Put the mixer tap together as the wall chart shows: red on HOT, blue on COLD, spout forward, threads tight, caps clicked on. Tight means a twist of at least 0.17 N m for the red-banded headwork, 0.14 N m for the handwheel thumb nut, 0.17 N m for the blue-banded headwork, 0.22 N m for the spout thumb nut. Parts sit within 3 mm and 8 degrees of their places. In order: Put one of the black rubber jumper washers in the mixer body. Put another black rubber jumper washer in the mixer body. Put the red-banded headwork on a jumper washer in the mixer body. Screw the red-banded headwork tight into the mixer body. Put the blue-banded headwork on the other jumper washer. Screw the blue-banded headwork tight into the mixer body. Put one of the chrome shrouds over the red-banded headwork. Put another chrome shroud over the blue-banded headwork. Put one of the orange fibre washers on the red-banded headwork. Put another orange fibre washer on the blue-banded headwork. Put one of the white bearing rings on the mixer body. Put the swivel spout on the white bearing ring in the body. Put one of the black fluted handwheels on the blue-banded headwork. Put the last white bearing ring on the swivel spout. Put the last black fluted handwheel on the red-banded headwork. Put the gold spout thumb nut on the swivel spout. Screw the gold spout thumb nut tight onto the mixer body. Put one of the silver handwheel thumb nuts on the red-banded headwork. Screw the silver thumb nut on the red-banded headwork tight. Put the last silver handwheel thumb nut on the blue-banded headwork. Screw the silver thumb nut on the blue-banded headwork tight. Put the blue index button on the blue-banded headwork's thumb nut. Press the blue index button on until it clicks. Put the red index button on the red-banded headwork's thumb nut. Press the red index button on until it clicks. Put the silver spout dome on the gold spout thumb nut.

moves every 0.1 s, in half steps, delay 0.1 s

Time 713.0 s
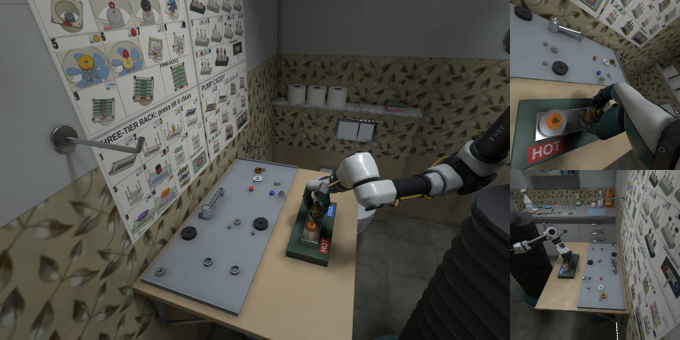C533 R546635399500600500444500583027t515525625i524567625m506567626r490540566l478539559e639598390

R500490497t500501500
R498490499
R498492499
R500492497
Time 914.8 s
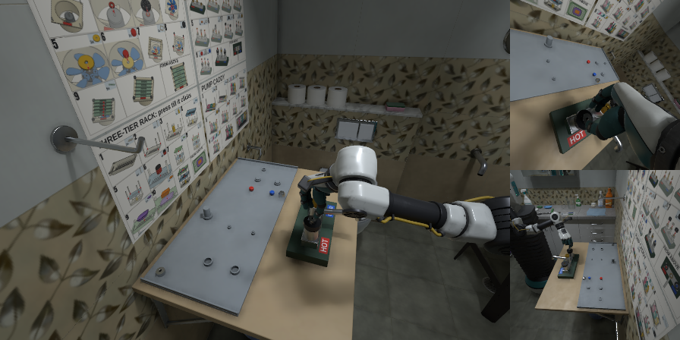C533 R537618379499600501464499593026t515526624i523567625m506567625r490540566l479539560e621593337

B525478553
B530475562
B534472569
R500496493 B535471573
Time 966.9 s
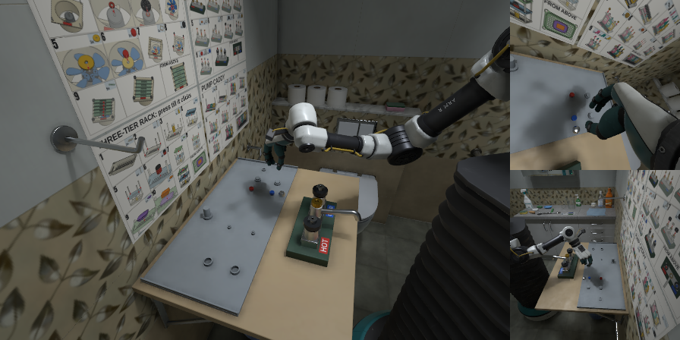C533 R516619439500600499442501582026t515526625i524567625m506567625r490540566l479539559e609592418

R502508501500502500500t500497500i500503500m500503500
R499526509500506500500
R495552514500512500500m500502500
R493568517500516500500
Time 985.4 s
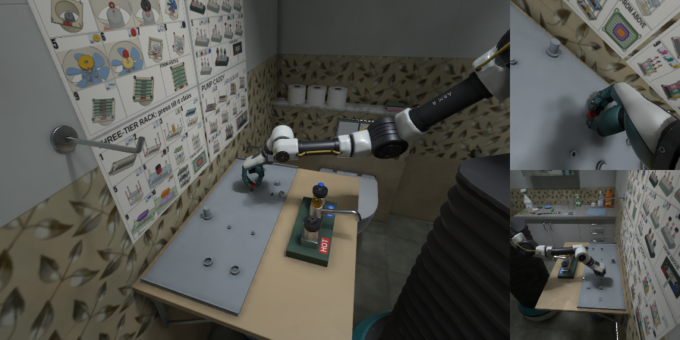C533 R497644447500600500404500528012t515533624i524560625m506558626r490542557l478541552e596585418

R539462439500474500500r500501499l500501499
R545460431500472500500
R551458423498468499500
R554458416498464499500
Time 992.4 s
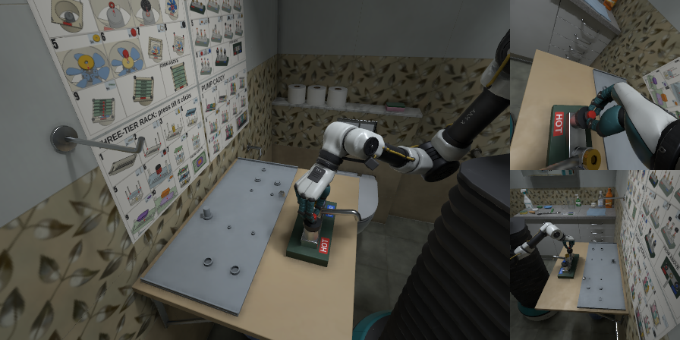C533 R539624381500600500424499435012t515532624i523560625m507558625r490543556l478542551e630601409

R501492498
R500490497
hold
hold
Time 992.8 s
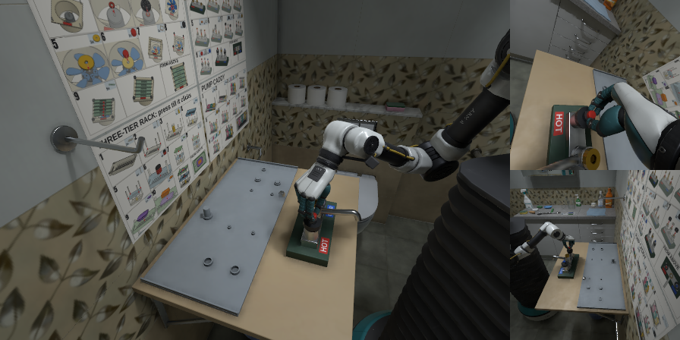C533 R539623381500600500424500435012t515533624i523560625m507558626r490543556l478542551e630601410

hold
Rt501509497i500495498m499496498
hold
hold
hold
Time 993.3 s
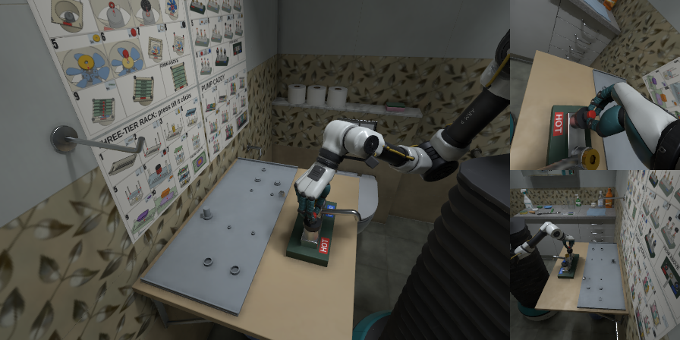C533 R539623381500600500424500435011t515533624i524560625m506558625r490543556l478542551e629601410

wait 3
R500500500
R500502500
R501502498
R500502497
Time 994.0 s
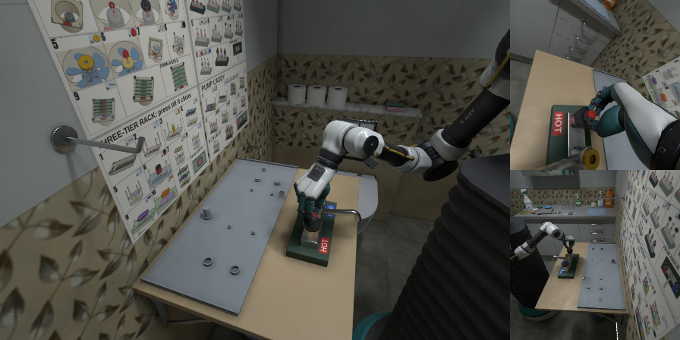C533 R539623381500600500424500435011t515533624i524560625m506558625r490543556l478542551e629601410

R500504497
hold
hold
R501500498t500507498i499497499m500498499
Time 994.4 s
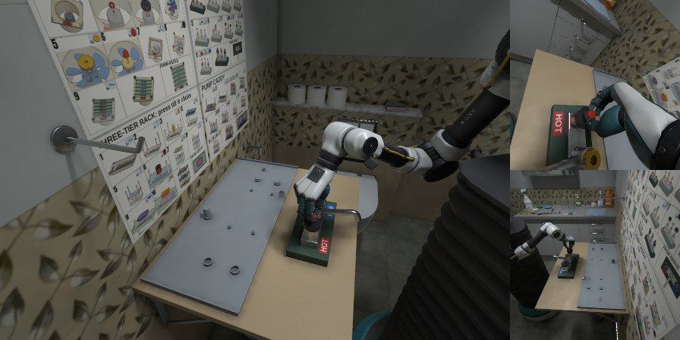C533 R539624381500600500424500435011t515532624i524560625m506557625r490543556l478542551e630601409

Rt500502500i500499500m500499500
Rt500499500i500501500m500501500
Rt500497500i500503500m500503500
Rt500497500i500503500m500504500
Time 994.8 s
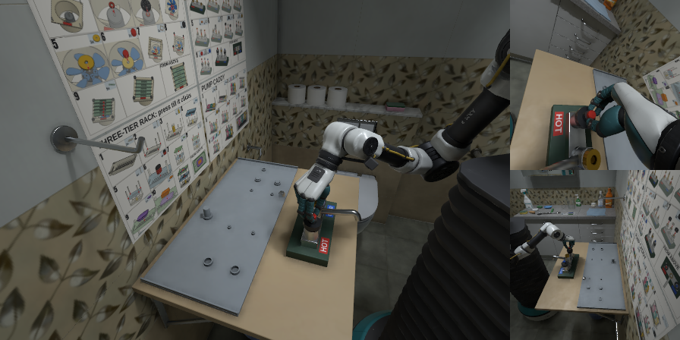C533 R539624381500600500424500435013t515531624i524560625m506558625r490543556l478542551e630601410

hold
Rt500500499
Rt500501500m500503501
hold
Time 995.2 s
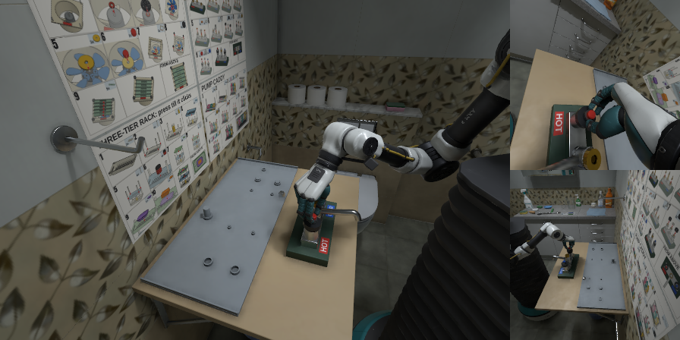C533 R539624381500600500424500435017t515529624i524563625m506560624r490543556l478542551e630601410

R500492497m500504502
R500482497i500501500m500503500r500500503l500500503
R501476498t500499500m500502500r500498506l501498505
R500476497i499501500r500499504l501497506
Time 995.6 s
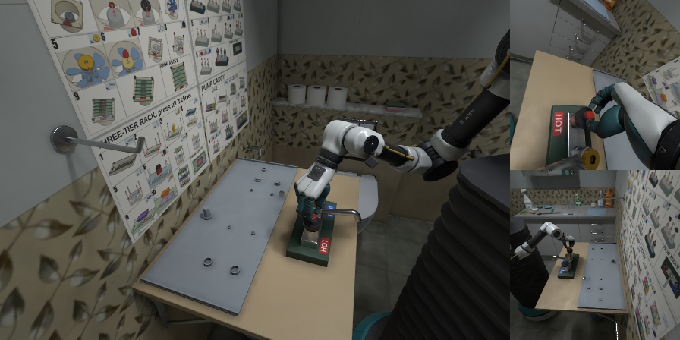C533 R539622381500600500424500435019t515530624i524564625m506564625r490543558l478542552e629601410

R494482491r500498506l500499503
R489490485r500498504l500500502
R487498483l500500502
R488500486r500500502
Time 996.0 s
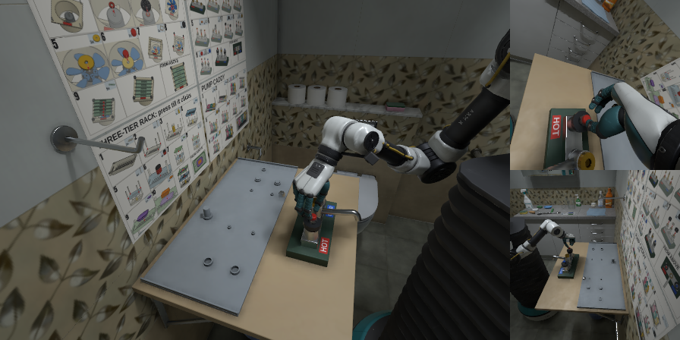C533 R537620379500600500424500435021t515529624i523564625m506564625r490540565l478540557e627601408

R491504491
R498508496l501500501
R501508498
R501506498l501499501
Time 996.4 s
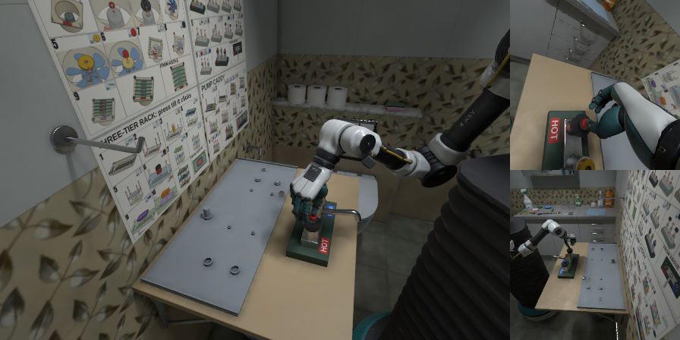C533 R536621378500600500424500435021t515529624i523564625m506564625r490540566l479540559e625602404

Rt499500500
hold
hold
R501494498t500490500i500509500m500509500
R499484504t500488500
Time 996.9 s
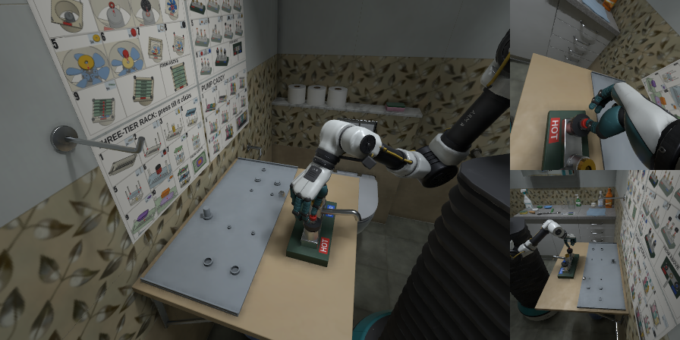C533 R536621378500600500424500435020t515529624i523565625m506564625r490540566l479539560e625602404

R493482530502496501500t500490500
R488492561502492501500t500497500
R484508590500490500500t500501500
R481520605497488500500
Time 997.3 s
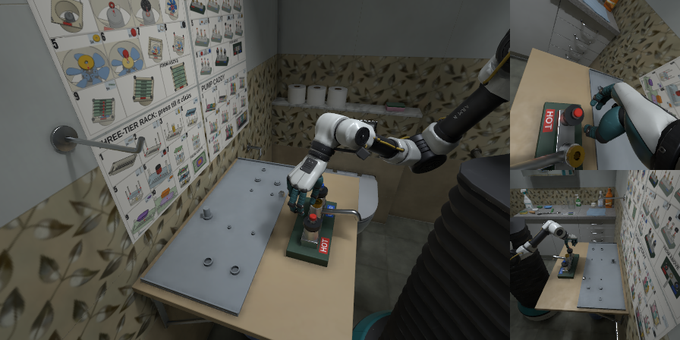C533 R534620387500600501426500432040t515519624i523573625m506573625r490540566l479539560e624598416

R478528612499486502500
R478532612500486500500t500501500
R477534610500488500500
R476536611500488500500
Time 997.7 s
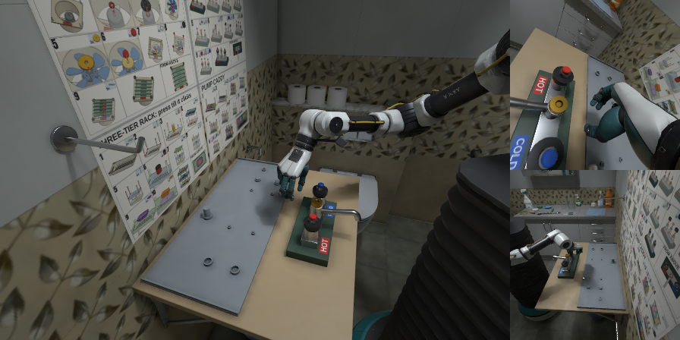C533 R529626411500600500433500425038t515520624i523573625m506573625r490540566l479539560e623582440

R477540610502488501500
R479542604502488501500
R485540585500490500500
R487536565500492500500
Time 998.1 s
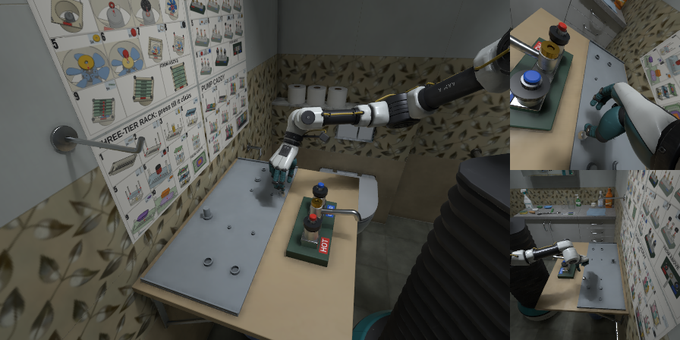C533 R525636435500600500440500420038t515520624i523573625m506573625r490540566l479539560e616575444

R494532535502494501500
R499528514
R500520503
R501516498
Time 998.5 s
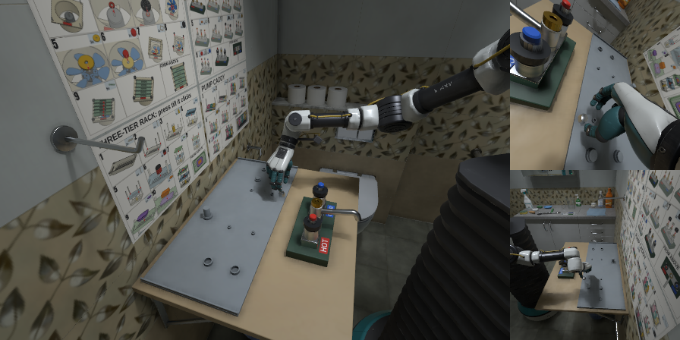C533 R523643442500600500443500418038t515520624i523573625m506573625r490540566l479539560e609576440

R501510498
R503506500
hold
hold
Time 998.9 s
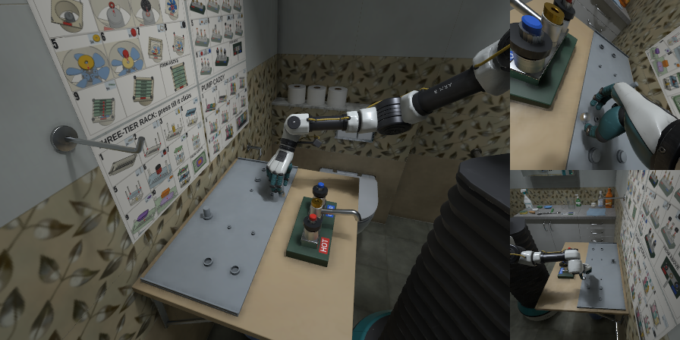C533 R523646442499600500443500418038t515520624i523573625m506573625r490540566l479539560e607577438

hold
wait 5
R502502497
R502512497
R501520498
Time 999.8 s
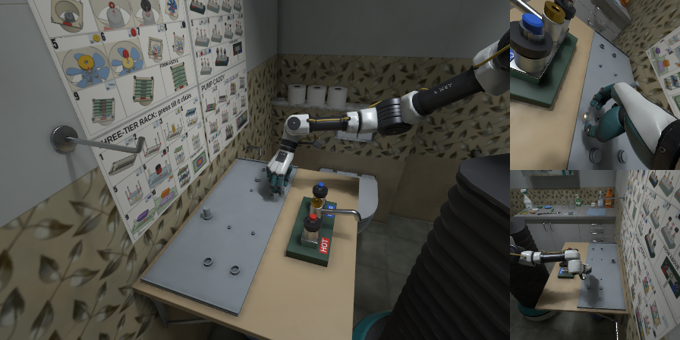C533 R523647442500600500443500418038t515520624i523573625m506573625r490540566l479539560e607578438

R501524498
R501518498
R502510497
R501502498
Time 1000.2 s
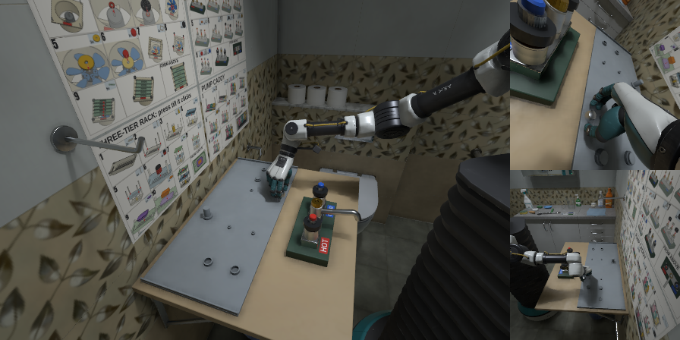C533 R523652442500600500443500418038t515520624i523573625m506573625r490540566l479539560e605579435

hold
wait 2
R504496498t500504500i500496500m500496500
hold
Rt500504500i500496500m500496500
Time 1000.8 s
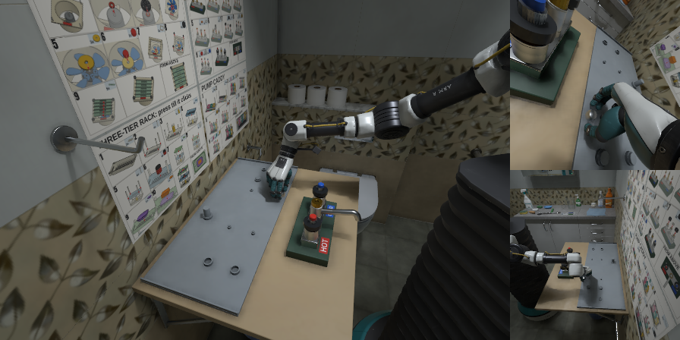C533 R523652442499600500443500418037t515521624i523573625m506573625r490540566l479539560e605579434

R501496498t500504500i500496500m500495500
Ri500496500
Rt500503500i500496500m500496500
Rt500503500i500496500m500495500
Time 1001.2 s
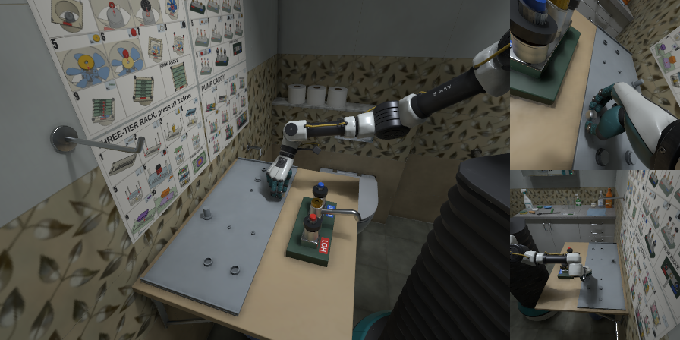C533 R523652442499600500443500418026t515526624i523567625m506566625r490540566l479539560e605579434

Rt500504500i500496500
Ri500496500m501495500
Rt500499500i500498500m501498500
Rt500504499i500498499m500498499l500500499
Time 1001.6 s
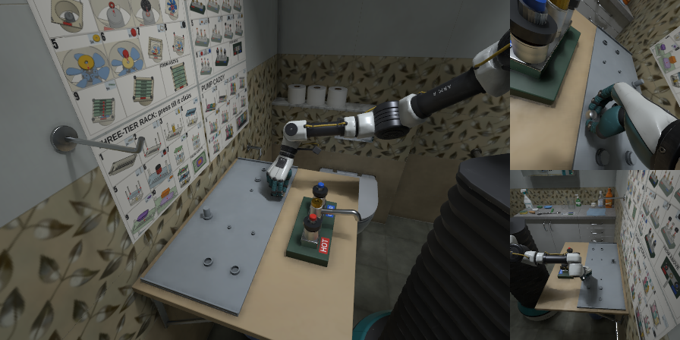C533 R523652442499600500443500418019t515529624i524563625m506562625r490540566l479539560e605579434

Rt501511497i499496499m499496498r500500497l500500498
Rt501516495i499495498m499495497l501500497
Rt501514496r500500497
Ri499493498m500493498r500500497l501500497
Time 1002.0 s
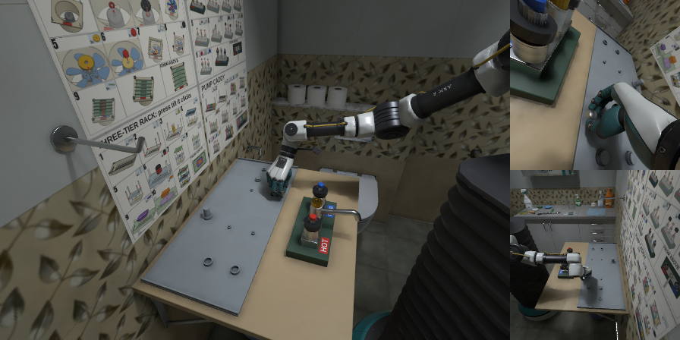C533 R523652442499600500443500418017t516530624i523563625m506561625r490540564l479539558e605579434

Ri499492498m500493498r500500497
Rr500500497l500500498
Rr500500497l500500498
hold
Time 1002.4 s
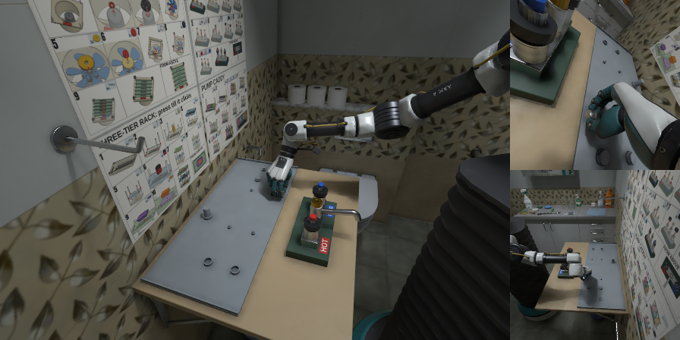C533 R523652442499600500443500418017t516530624i524563625m506561625r490540561l480539555e605579434

R501492498r500501497l500501498
R502484497
R505472494500504500500
R511462485500510500500
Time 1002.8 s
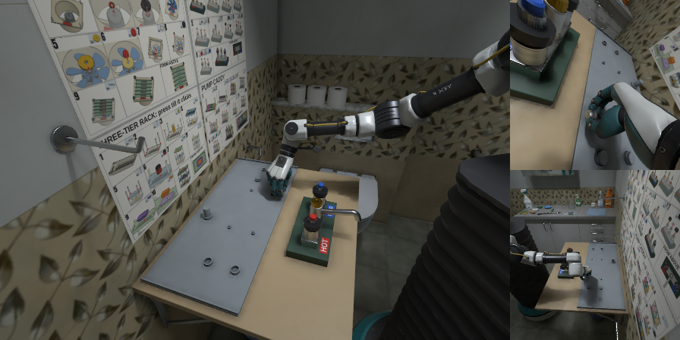C533 R523651442499600500442500418017t516530624i524563625m506561625r491541557l479540552e605579435

R517454473500518500500r499501499l500501499
R524448460500528500500
R528446448500534500500
R532446439500540500500
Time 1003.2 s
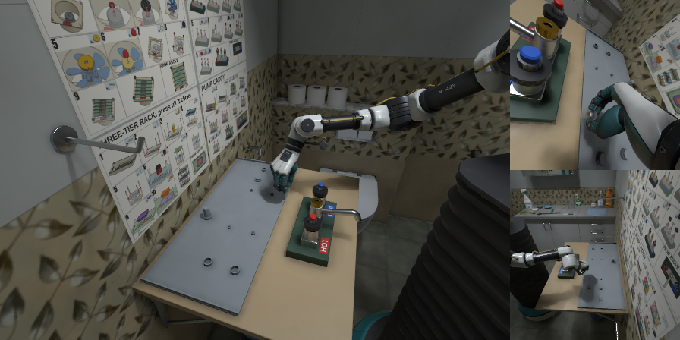C533 R527641436500600501430500429017t516530624i524563625m506561625r490542557l479541552e617577443

R534446433498544499500r500502499l500501499
R535446431497544500500
R534446429497546500500
R534448429498546499500
